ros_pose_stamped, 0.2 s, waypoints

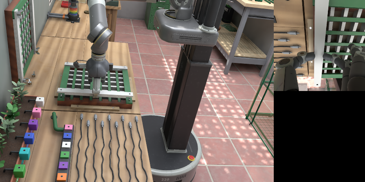R 456 341 854, -1 -3 -100, -2 -100 3, 22, tips 0 -25 158, 30 100 174, 0 20 160, -30 101 174. Base. Camera 484 1468 1600, -16 -83 -54, -99 10 13
pose: {position: {x: 0.4563, y: 0.3410, z: 0.8541}, orientation: {x: 1.000, y: -0.008, z: -0.002, w: 0.017}}
gripper: {position: 0.0221}
thumb: {thumb_x: 0.0000, thumb_y: -0.0250, thumb_z: 0.1580}
index: {index_x: 0.0303, index_y: 0.0998, index_z: 0.1736}
middle: {middle_x: 0.0000, middle_y: 0.0204, middle_z: 0.1603}
ring: {ring_x: -0.0303, ring_y: 0.1008, ring_z: 0.1737}
base: {forward: 0.0000, left: 0.0000, turn_left: 0.000}

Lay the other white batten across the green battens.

pose: {position: {x: 0.4530, y: 0.3461, z: 0.8510}, orientation: {x: 1.000, y: -0.001, z: -0.001, w: 0.014}}
gripper: {position: 0.0071}
thumb: {thumb_x: 0.0000, thumb_y: -0.0210, thumb_z: 0.1560}
index: {index_x: 0.0303, index_y: 0.0999, index_z: 0.1735}
middle: {middle_x: 0.0000, middle_y: 0.0160, middle_z: 0.1580}
ring: {ring_x: -0.0303, ring_y: 0.1011, ring_z: 0.1736}
base: {forward: -0.0001, left: 0.0000, turn_left: 0.000}
